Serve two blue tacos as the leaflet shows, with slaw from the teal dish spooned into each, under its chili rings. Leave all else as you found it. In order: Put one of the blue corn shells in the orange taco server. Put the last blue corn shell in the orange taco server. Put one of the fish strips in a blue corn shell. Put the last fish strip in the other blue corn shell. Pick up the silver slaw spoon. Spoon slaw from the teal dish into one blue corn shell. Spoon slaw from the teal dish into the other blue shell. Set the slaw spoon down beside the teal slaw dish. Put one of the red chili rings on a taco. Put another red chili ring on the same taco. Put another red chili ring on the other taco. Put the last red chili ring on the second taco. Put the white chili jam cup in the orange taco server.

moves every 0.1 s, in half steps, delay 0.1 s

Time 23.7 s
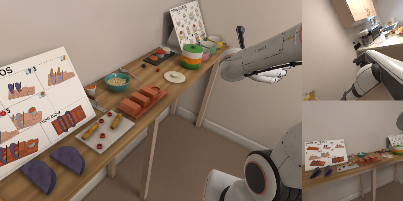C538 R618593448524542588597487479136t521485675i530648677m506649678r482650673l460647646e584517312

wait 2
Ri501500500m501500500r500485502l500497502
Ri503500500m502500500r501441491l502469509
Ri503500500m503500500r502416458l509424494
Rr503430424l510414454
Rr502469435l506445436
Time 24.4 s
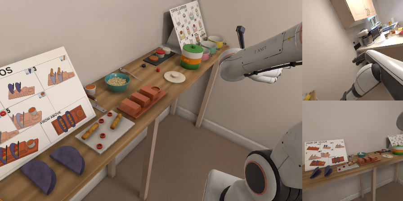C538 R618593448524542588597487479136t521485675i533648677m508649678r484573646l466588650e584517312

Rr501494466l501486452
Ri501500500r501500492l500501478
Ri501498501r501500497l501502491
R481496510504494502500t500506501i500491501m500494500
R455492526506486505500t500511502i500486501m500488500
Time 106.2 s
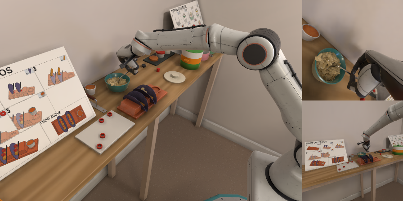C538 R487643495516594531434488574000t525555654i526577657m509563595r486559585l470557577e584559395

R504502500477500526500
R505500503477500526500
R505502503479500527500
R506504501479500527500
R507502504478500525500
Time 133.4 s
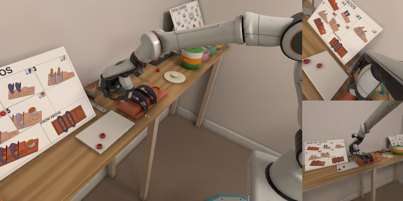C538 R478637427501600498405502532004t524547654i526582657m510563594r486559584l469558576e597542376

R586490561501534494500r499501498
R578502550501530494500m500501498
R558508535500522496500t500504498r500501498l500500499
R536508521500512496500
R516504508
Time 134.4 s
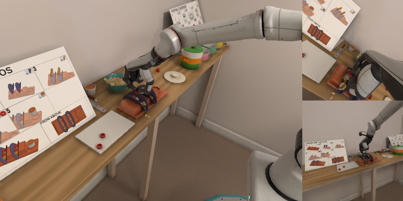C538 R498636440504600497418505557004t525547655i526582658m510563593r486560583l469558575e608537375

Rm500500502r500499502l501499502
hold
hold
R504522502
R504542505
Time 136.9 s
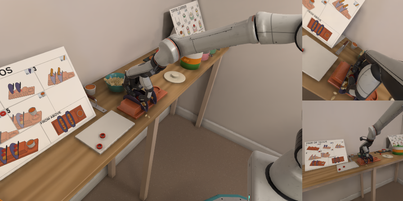C538 R498645441504600497417505556009t525545655i525586657m510563595r486559586l470557578e605538377

R496452491t500498500i499503500m500500501r500500501l500500501
R481458463502502501500t500496500i499506500m500499505r500500503l500499502
R465484434m499499508l500500504
R453502417502500501500t500498500m499500507r500500503
R450510415502500501500m499500505r500500503l501500502
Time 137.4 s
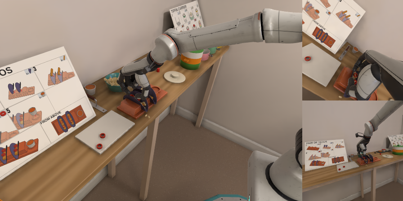C538 R492638431503600498418504557014t524541655i524592657m509561601r486558589l469556581e607537373

R452514414501500503500i500500499r500500503l500500502
R452518414501500503500m500500502r500500503
R452522414501500503500r500499502l500500502
R454528420501502503500r500499502l501499501
R455532418l501499501
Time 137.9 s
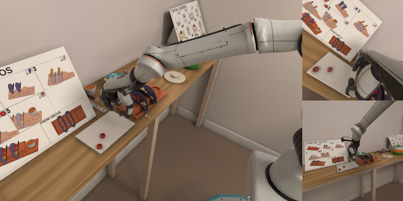C538 R478644408502600499418502558015t524541655i524593656m509561605r486558593l469556584e600539368

R458534421501500503500
R464528438
R477518458501500503500
R491508479
hold
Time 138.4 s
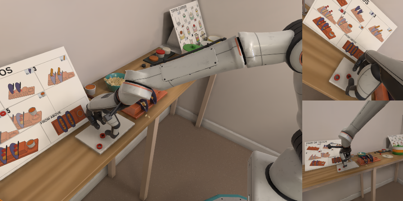C538 R468651392501600501419500558015t524541655i524593656m509561605r486557594l470555584e591543363

hold
hold
hold
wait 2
R503498504
hold
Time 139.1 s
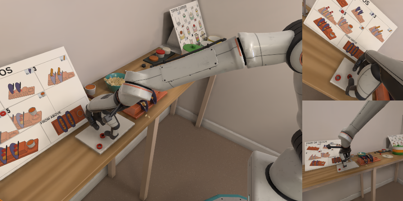C538 R468651392500600500419500558015t524541655i524593656m509561605r486557594l470555584e591543363

hold
hold
R502514501499500502500
R503530504t500503500i500497500
R504526502t500508500i501492500
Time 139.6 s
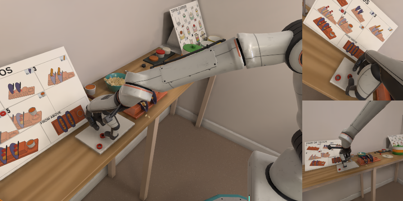C538 R468653392500600500419500558015t524541655i524593656m509561605r486557594l470555584e590543363

R502508501t500511500i501488500
Rt500509500i501490500
R502498501t500506500
Rt500496498i500499498
Rt501498497i501497497m500500496r500500496l500501497
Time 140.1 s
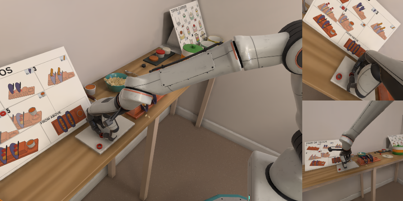C538 R468656393500600500419500558002t524550656i525584658m509561605r486557594l470555584e589544363

Rl501501496
Rt501503499i501495499m500500495r500500496
Rt500503500m500500495r500500496l501501496
R504490502r500500496
R504478502t500504499m500500496r500501496l500501497
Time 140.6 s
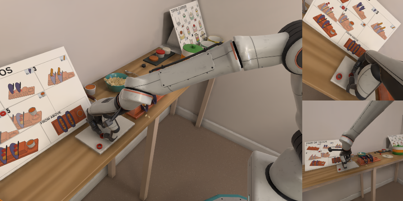C538 R468656393500600500419500558003t525547654i526581656m509562598r486557588l470557579e589544363

R510460515t500505498m500500496r500501496l500501497
R523448539m500500496l500501497
R535442559i500496499m500501497r499501497l500501497
R538440570498500499500
R541444573m500501498r499502498
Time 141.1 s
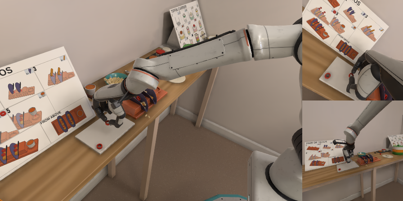C538 R474644402499600500419499558003t524547655i526581657m509562593r486559582l469559574e596540365

R544450580499500497500
R546458580499500497500
R547466583499500497500
R547474583499500497500
R549480587499500497500
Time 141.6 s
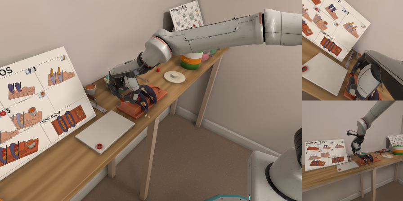C538 R486633423501600499418502558004t524547655i526581657m509563591r486560581l469559574e605537369

R549488587499500497500
R549498587499500497500
R549508587
R548520586501502498500
R541522573501502498500
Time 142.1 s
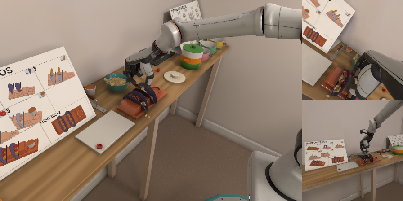C538 R499632447503600497418504558004t524547655i526581657m509563591r486560581l469559574e608537376

R531520552
R521510529501500498500
R511504510
hold
hold
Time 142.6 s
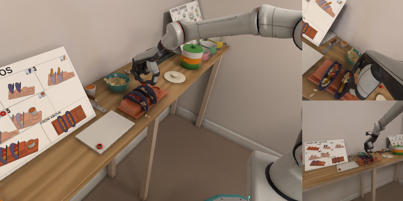C538 R505636457504600497419505558004t524547654i526581657m509563591r486560581l469559574e608538381

hold
hold
hold
hold
R501498498
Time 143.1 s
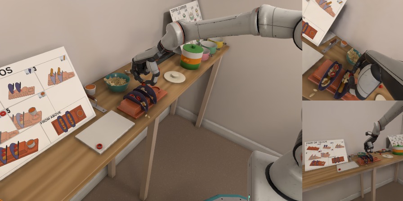C538 R505636457504600497419505558004t524547654i526581657m509563591r486560581l469559574e608538381

R502498496
hold
hold
hold
hold
hold
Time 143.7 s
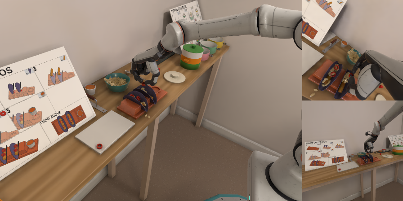C538 R505636456504600497419505558004t524547654i526581657m509563591r486560581l469559574e608538380

hold
hold
hold
R494510503499500502500
R486524506
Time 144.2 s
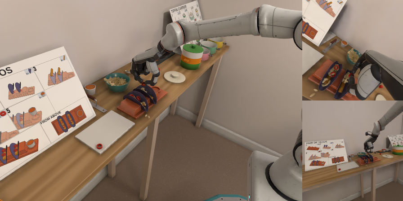C538 R505636457504600497419505558004t524547654i526581657m509563591r486560581l469559574e608538380

R491532504
R497530501
R503524499
R503518499t501504499i501495497
R501510498
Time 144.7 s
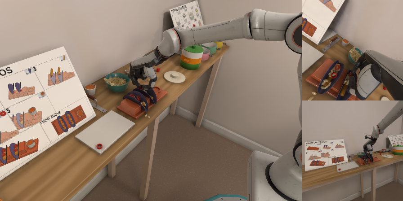C538 R502644458504600497419505558004t524547654i526581657m509563591r486560581l469559574e604541383

hold
hold
R503498499
hold
hold
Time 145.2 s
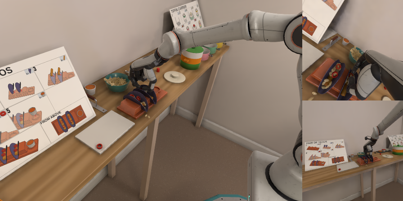C538 R502645457504600497419505558004t525546655i526580656m509563591r486560581l469559574e604541383

Rt500504499i500497499
Rt500501500i500499500
Rt500499500i500501500
Rt500498500
Rt500497500i500502500
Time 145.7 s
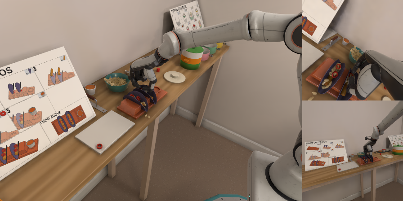C538 R502645457504600497419505558004t525546655i526581656m509563591r486560581l469559574e604541383

Rt500497500i499506500m500500503r500499502l500499502
Rt500500499i499506500m500499508l501497504
Rm500499510r500498509l501497505
Rm500500504l501497505
Rt500501500m500500503r500500505l501498504
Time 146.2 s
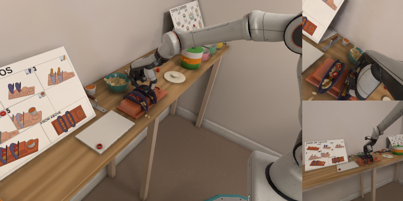C538 R502645457504600497419505558009t525544655i525587657m509562598r486558585l470556577e604541383

Rt500501500m500500503r500500503l501500502
Rm500499505r500500503l501500502
Rm500500503l500500502
R501496498t500499500i500501500m500501503r500499502l500500502
R499480497t500496500i500504500l500501502
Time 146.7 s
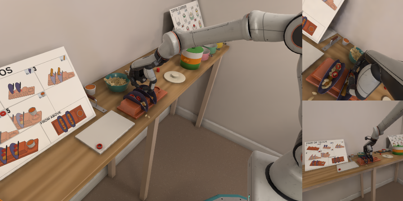C538 R502645457504600497419505558008t525545655i525588657m509561604r486558593l470554583e604541383

R498454495
R489446469
R476462433
R464482409
R460490400502498501500
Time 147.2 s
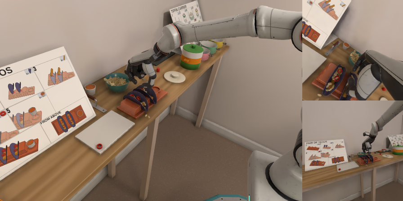C538 R499637451503600497419504558014t525542655i525592657m509562606r486557594l470555584e606538379

R460494400
R461500398
R460506400499500502500
R462512401
R462516401501500503500
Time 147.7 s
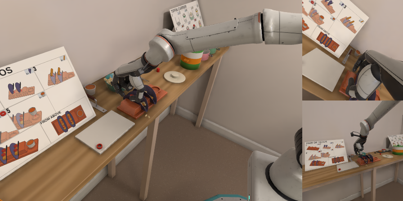C538 R487636424503600498418503558014t525542655i525592657m509562606r486557594l470555584e605537370

R460520400
R461524403
R463528406
R463534406499498502500
R464536409501498503500
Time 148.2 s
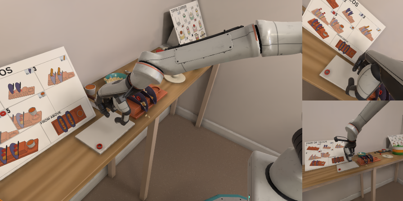C538 R476643397502600499419502558014t525542655i525592657m509562606r486557594l470555584e599539364

R470534423501500503500
R478526443
R490514468
R498504487
hold
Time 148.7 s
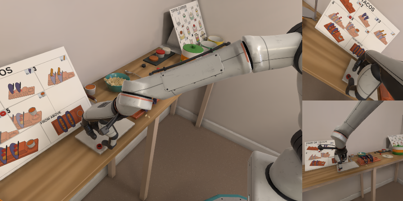C538 R468651379501600500419500558014t525542655i525592657m509562606r486557594l470555584e591542358

hold
hold
hold
hold
R503498504
hold
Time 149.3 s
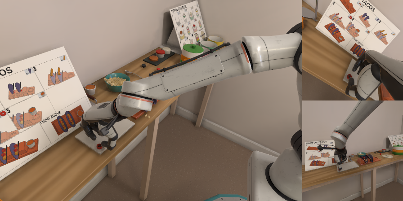C538 R468651379500600500418500558014t525542655i525592657m509562606r486557594l470555584e591542358

R503498504
hold
hold
hold
hold
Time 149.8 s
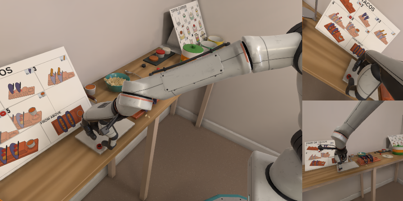C538 R468651380500600500418500558014t525542655i525592657m509562606r486557594l470555584e591542359

R503516499
R501530498499500502500t500505500i500497500
R500526500t500507500i501491500
R502510501i501488500
Rt500508500i501495500
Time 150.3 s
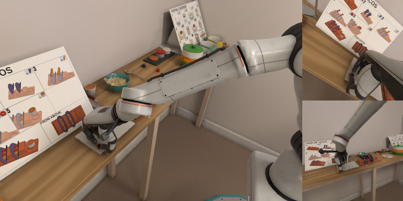C538 R468656379500600500418500558006t525547655i525586657m509562606r486557594l470555584e590543359

Rt500499500
Rt500499498i500498498m500500498r500501499l501500499
Rt500499498i500496498m500499495r500500496l501501496
Rt500502499i500495499
Rm500500495r500500496l501501496
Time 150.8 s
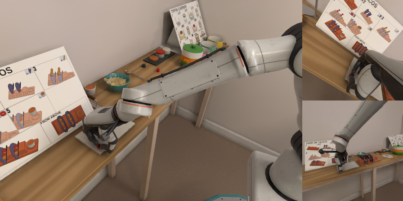C538 R468656379500600500418500558004t524547654i526582656m509562602r486557591l470556582e590543359

R502496501i500497499m500500495r500500496l500501497
R504482502i500498499r500500496l500501497
R508466511m500501497r500501497
R520448535m500501499r500502498
R535440563
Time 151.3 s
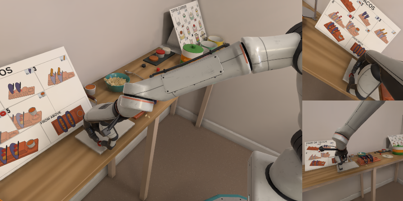C538 R469651381500600500418500558004t524547655i526581657m509562596r486557586l470557577e591542359

R543436581499502497500
R547442588
R546450589499500497500
R548456593
R550464594499500497500t501504499i501496499
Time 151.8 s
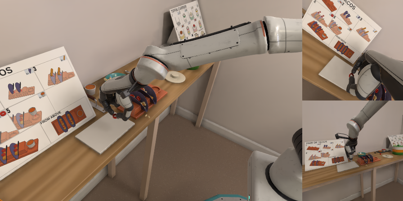C538 R480636403501600499419501558004t524547655i526581657m509563596r486559585l470557577e603537364

R553470598i501496498m500500499r499501499l500500499
R553480598499500497500t501505498i501495498m500500498r499501498l500501498
R554486599t500505498m500500497r499501497
R553494598l501501498
R554504600499502497500m500501498r500501498
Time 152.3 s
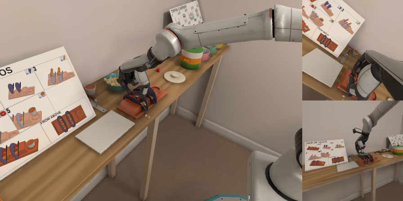C538 R495631429502600498418503558004t524547655i526581657m509563593r485560583l469558576e610535369

R551516597
R549524591
R539520572501500498500
R527516548
R515508524
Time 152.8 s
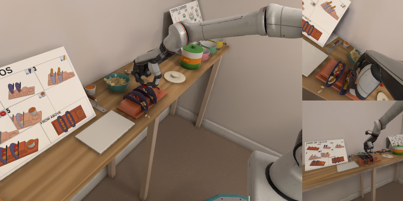C538 R507635452504600496419505558004t524547655i526581657m509564592r486560582l469559575e610536377

R506502505
Rt501504498i501496498
Rt500503499i500497499m500499501r500500501l500499501
Rm500499503r500499502l501499502
Rr500499503
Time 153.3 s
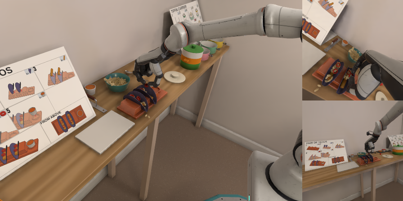C538 R508636454504600497419505558004t524547655i526581657m509563593r486560582l469558575e610537378

Ri501497498m500500503l501499502
hold
hold
hold
hold
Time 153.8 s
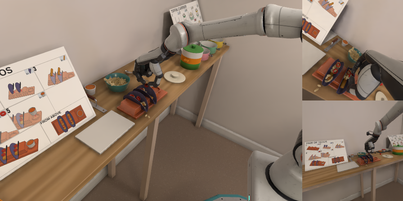C538 R508636454504600497419505558004t524547655i526581657m509563596r486559585l470557577e610537378

R502498496
hold
hold
hold
hold
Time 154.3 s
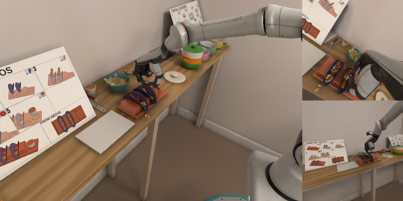C538 R508636454504600497419505558004t524547655i526581657m509563596r486559585l470557577e610537378

R499514502
R496530503
R497536501
R500526500
R503520499
